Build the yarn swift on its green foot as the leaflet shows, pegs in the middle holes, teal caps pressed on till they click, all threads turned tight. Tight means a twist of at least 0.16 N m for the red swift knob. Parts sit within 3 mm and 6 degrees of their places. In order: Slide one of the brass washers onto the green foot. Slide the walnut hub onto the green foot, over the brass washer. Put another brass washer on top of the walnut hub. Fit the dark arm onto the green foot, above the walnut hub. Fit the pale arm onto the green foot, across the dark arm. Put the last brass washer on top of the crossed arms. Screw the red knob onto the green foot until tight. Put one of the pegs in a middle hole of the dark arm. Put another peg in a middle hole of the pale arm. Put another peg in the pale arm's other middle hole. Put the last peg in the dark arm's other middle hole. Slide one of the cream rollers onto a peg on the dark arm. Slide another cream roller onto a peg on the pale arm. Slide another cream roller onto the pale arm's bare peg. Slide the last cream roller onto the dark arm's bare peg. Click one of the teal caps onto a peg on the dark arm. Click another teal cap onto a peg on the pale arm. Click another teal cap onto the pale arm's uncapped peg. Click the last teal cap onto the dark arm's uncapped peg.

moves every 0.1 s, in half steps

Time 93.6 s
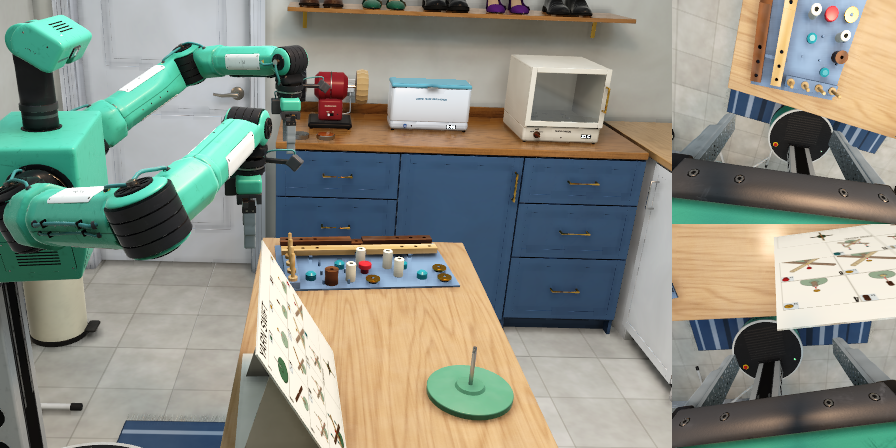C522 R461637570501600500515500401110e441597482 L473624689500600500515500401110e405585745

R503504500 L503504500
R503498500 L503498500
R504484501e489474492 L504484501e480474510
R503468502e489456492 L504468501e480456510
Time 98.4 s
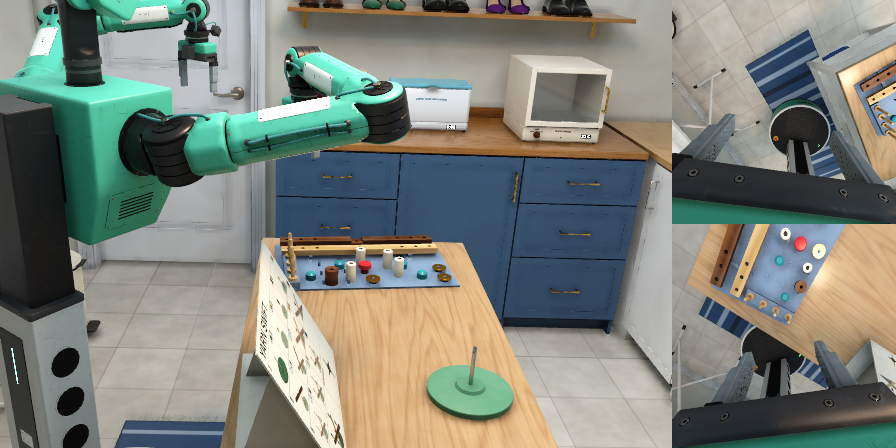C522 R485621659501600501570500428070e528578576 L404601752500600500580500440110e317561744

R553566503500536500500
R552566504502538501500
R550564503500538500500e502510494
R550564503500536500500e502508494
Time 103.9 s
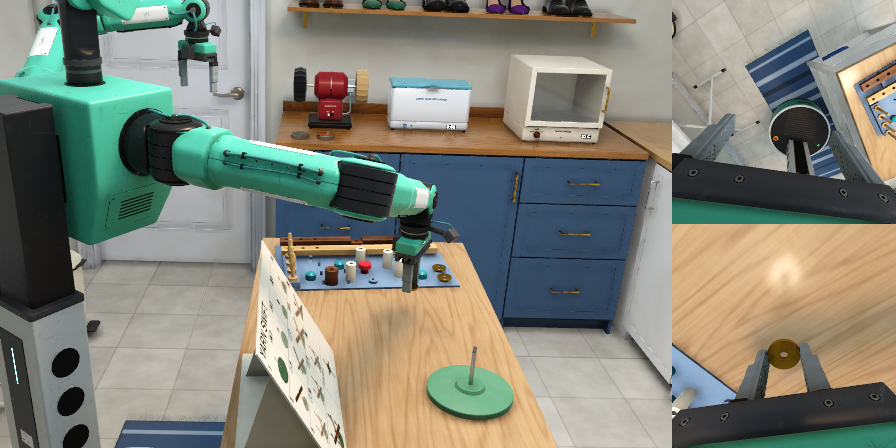C522 R550683610501600501458501409036e518601529 L404601752500600500580500440110e317561744

R542488401
R544488398
R543488397
R543488400
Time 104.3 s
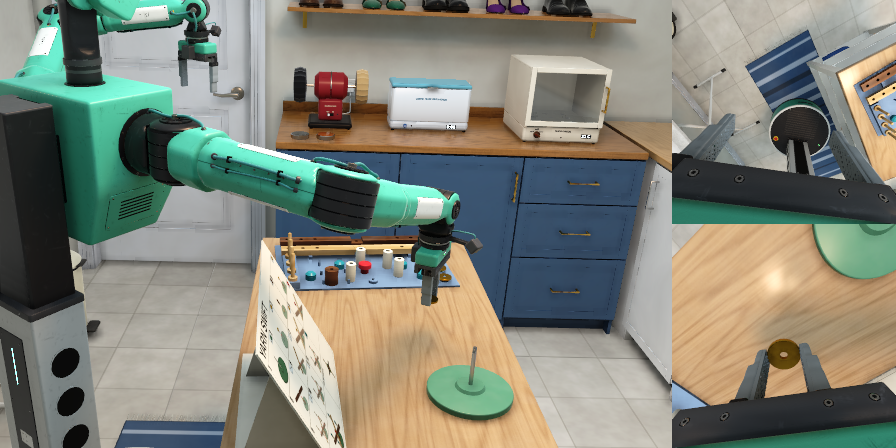C522 R558679588501600501458501409036e509601516 L404601752500600500580500440110e317561744

R543488400e447506440
R543488400e448508443
R542488401e451506448
R543488400e455504456
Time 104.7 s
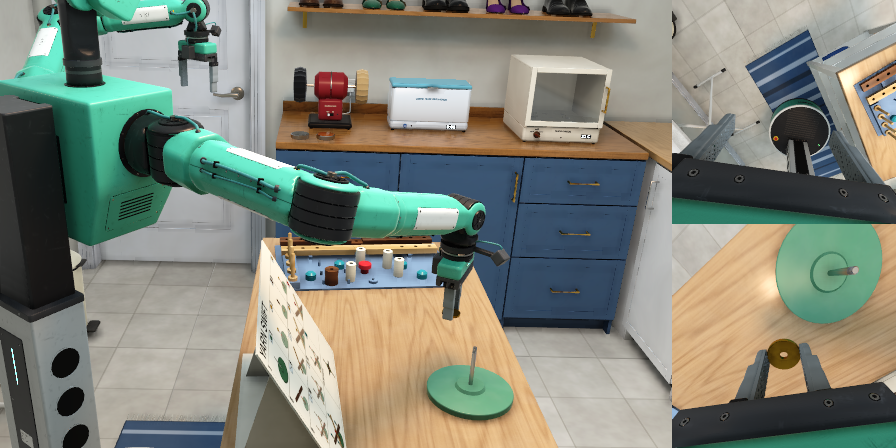C522 R566676567501600501458502409036e501602507 L404601752500600500580500440110e317561744

R543490400e459508461
R542492401
R539496409
R532506431
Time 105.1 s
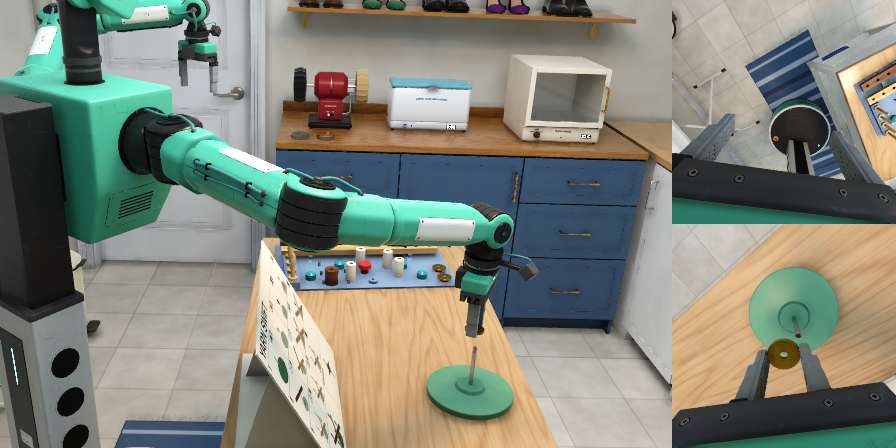C522 R574673546501600501458502409036e497602503 L404601752500600500580500440110e317561744

R522516454
R513516480
hold
hold
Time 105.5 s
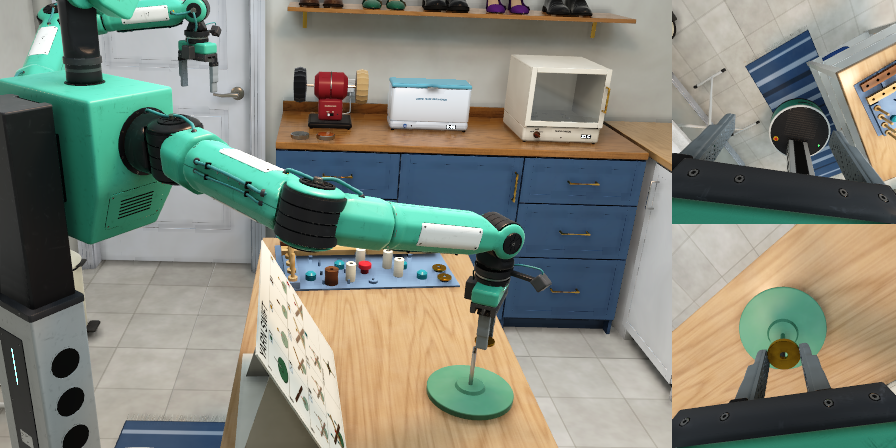C522 R577674540501600501458501409036e497602503 L404601752500600500580500440110e317561744

hold
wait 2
R504508501
R506510502
R508510503
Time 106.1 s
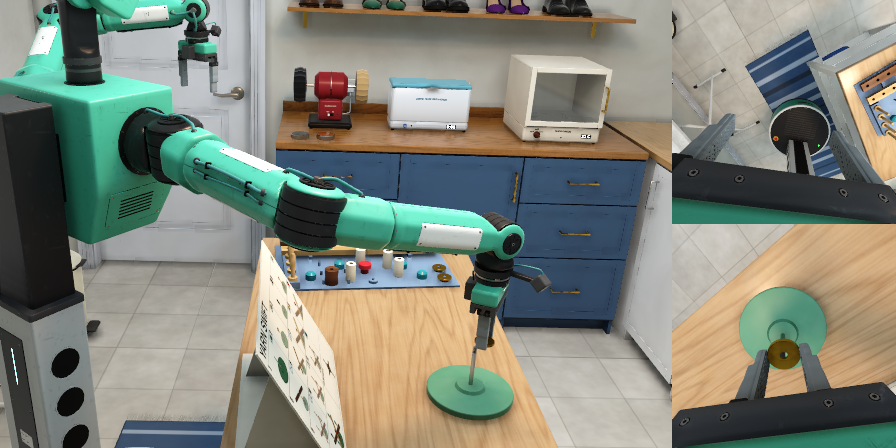C522 R577675540501600501458501409036e497602503 L404601752500600500580500440110e317561744

hold
hold
hold
R502506501
R499508504
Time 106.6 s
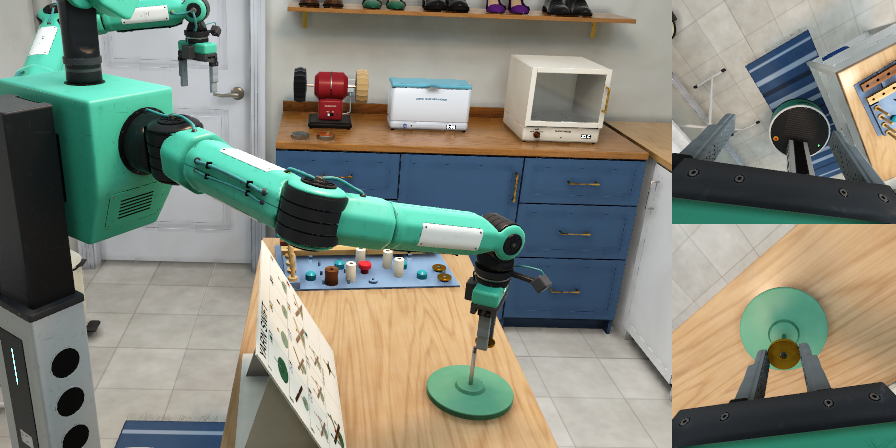C522 R577675540501600501458501409036e497602504 L404601752500600500580500440110e317561744

R497510508
R497512508
R497510508
R495510506
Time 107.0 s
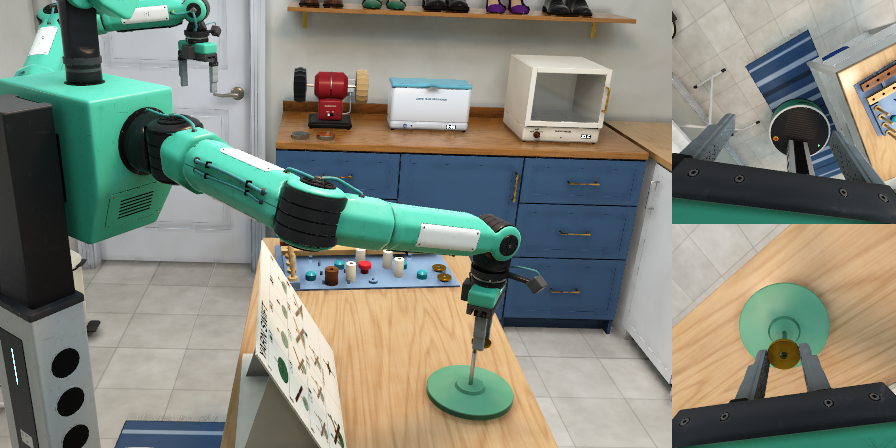C522 R575676541501600501458501409036e497602503 L404601752500600500580500440110e317561744

R495510506
R497512508
R498514506
R500516503
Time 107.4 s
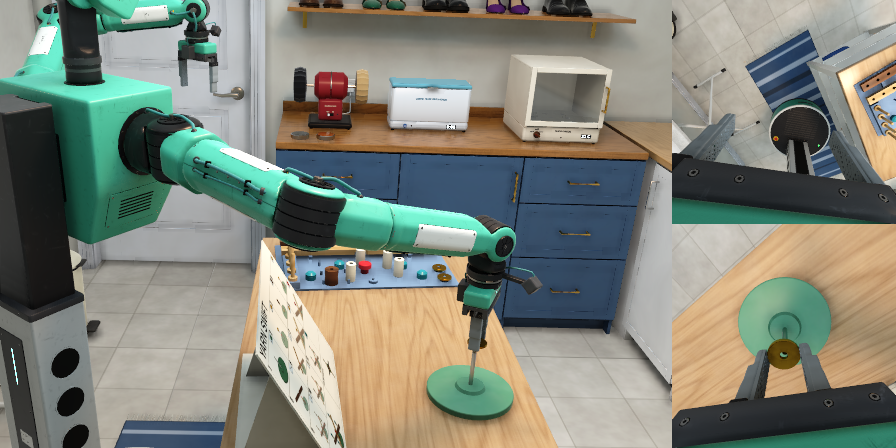C522 R574678543501600501458501409036e496602503 L404601752500600500580500440110e317561744

R502518501
R503518502
R504518501e484508485
R504518501
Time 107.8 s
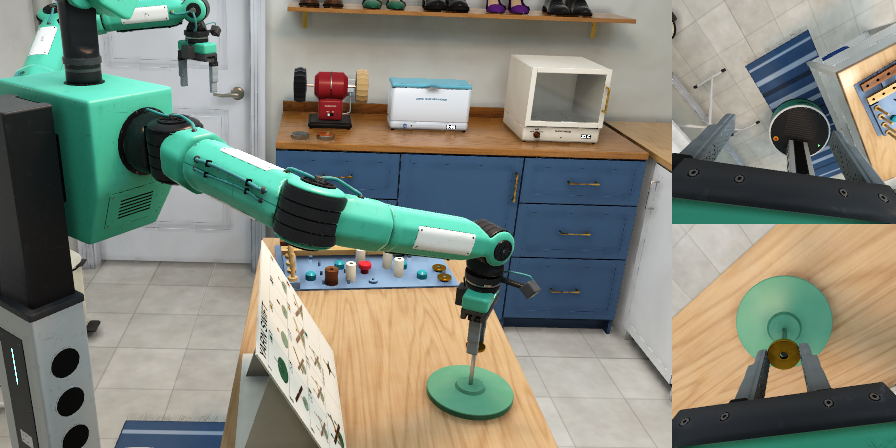C522 R573680543501600501458501409036e497602503 L404601752500600500580500440110e317561744

R504516501
hold
hold
hold
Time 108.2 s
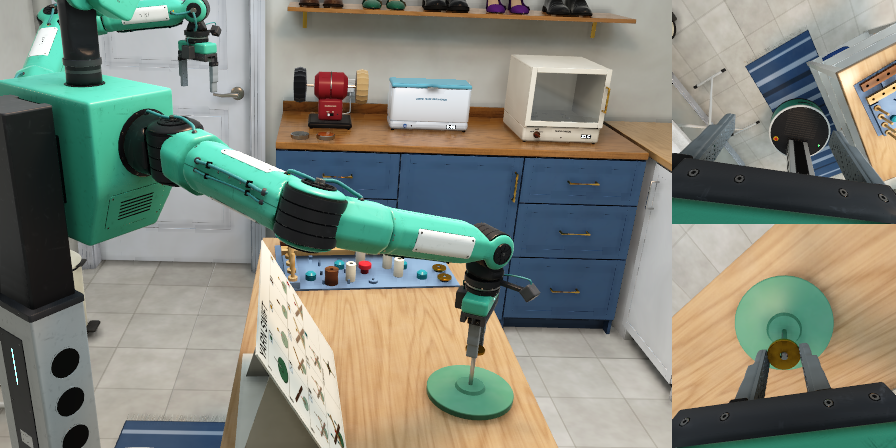C522 R573681543501600501458501409036e497603503 L404601752500600500580500440110e317561744

R504532501
R504558501
R504572501
R506574502
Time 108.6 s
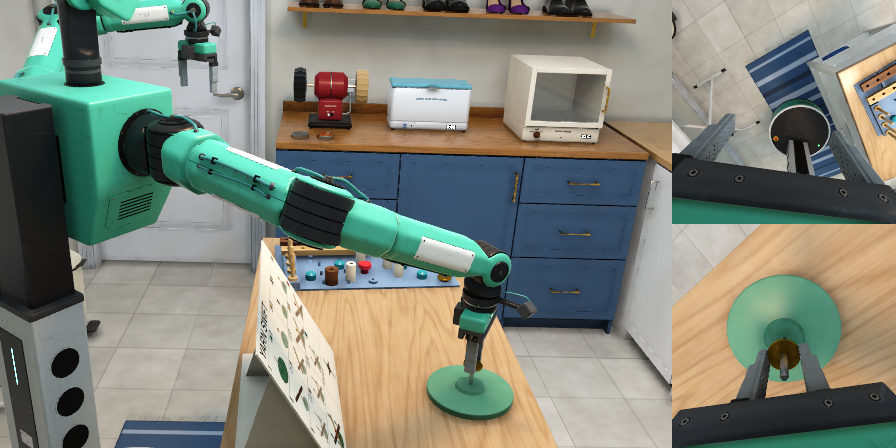C522 R573692543501600501458501409034e499602506 L404601752500600500580500440110e317561744

R504566501
R504552501500500500518
R506532499
hold
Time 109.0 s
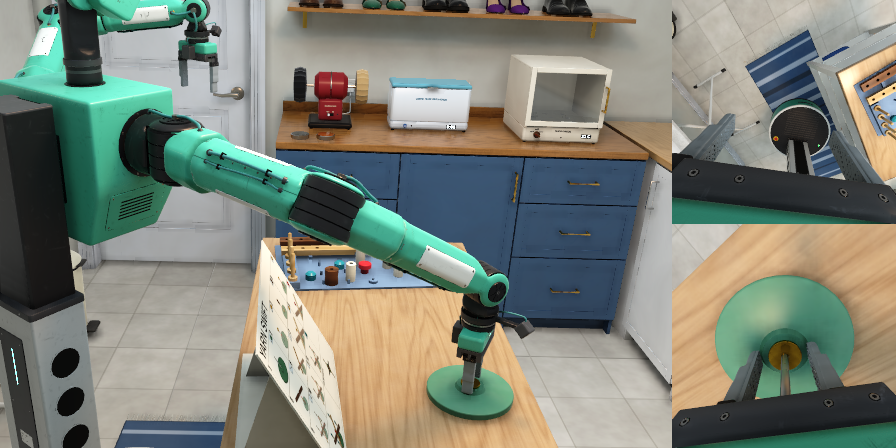C522 R574700543501600501458501409052e503602510 L404601752500600500580500440110e317561744

R502508501
hold
hold
hold
R504478501e468504466
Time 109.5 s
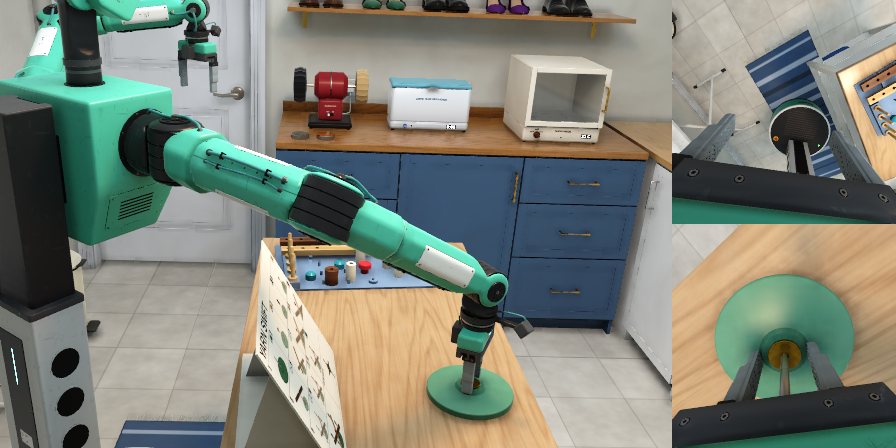C522 R574700543501600501458501409052e503602509 L404601752500600500580500440110e317561744

R504444501e457504455
R503416500e452504451
R502402504e449504454
R489404524
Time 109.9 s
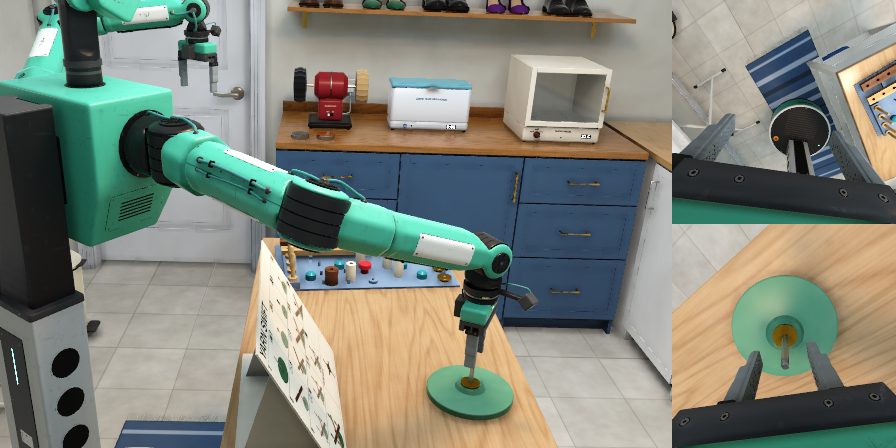C522 R573683543501600501458501409052e497603503 L404601752500600500580500440110e317561744

R474424551
R460458575
R450488593
R444508598e495504496
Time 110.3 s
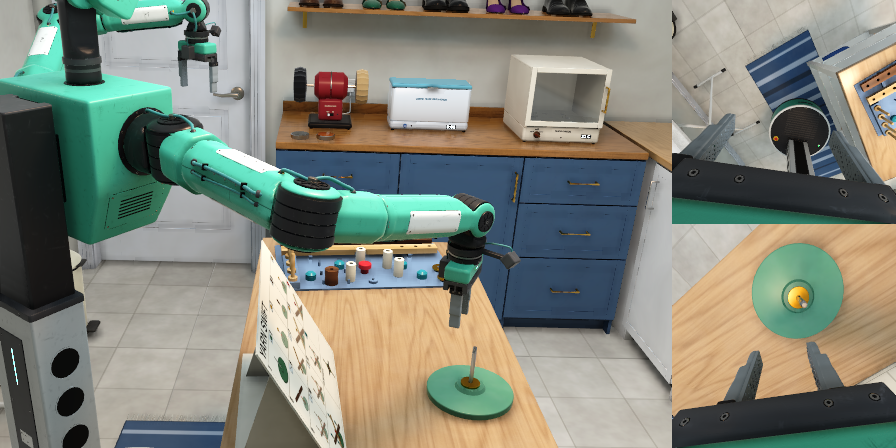C522 R565671557501600500458501409052e496602502 L404601752500600500580500440110e317561744

R441514601e502506501
R441518601e512502511
R442518599e515498514
R441518601
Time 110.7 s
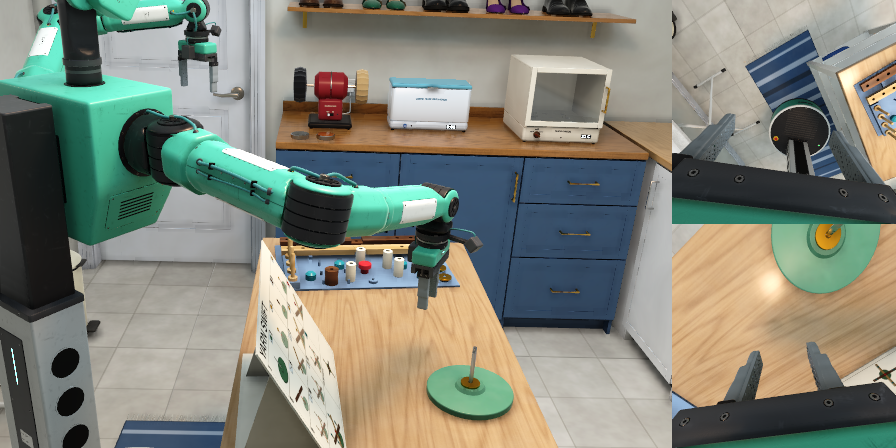C522 R552673579501600500458501409052e500602507 L404601752500600500580500440110e317561744

R442518599
R444516598
R444516598
R444518598
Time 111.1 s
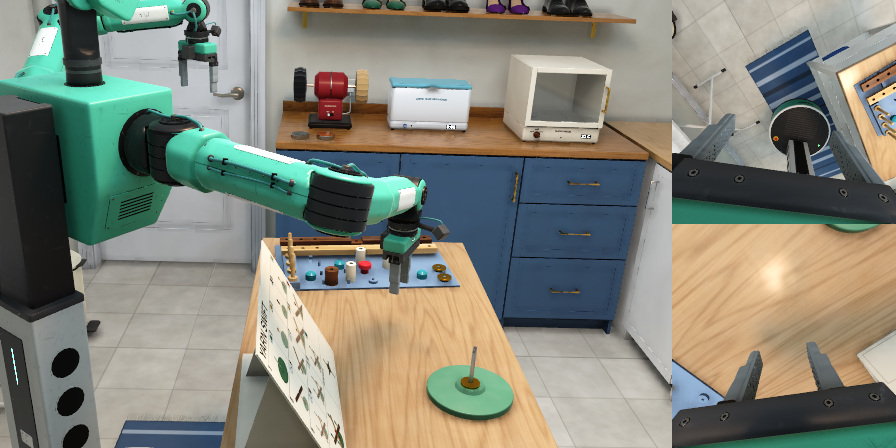C522 R539676600501600500458501409052e509601516 L404601752500600500580500440110e317561744

R442518599
R441516601
R444516598e543498575
R442516599e543494585
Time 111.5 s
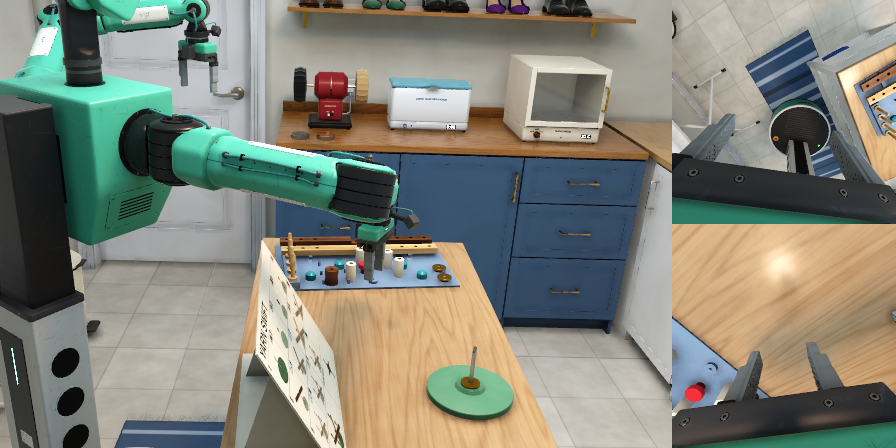C522 R526679621501600500458500409052e519601532 L404601752500600500580500440110e317561744

R442516599e539496595
R442516599e536498602
R444516598e530496606
R444516598
